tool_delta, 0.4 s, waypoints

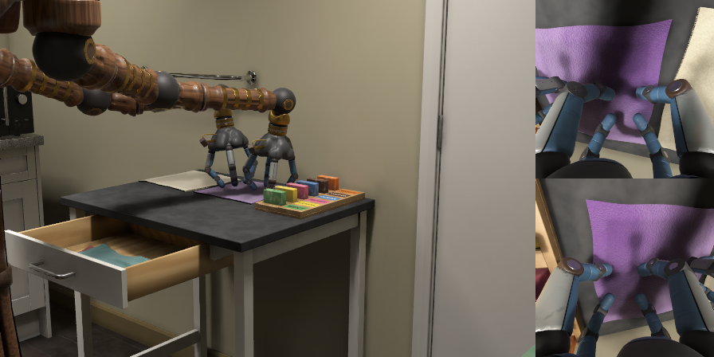R -1 480 2205, -16 98 13, -5 -14 99, 68, tips 0 -44 178, 43 0 177, 0 43 177, -43 1 178. L -111 481 2301, 16 98 -14, -99 14 -9, 57, tips 0 41 176, 37 0 175, 0 -36 175, -36 0 175. Base. Camera 1327, 0 20 98, 100 0 0

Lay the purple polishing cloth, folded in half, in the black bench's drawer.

R498499501500500500467t500510498i487500497m500487497r513499496 L498501501500500500508t500501503i505500503m500494504r494500504 B500500500
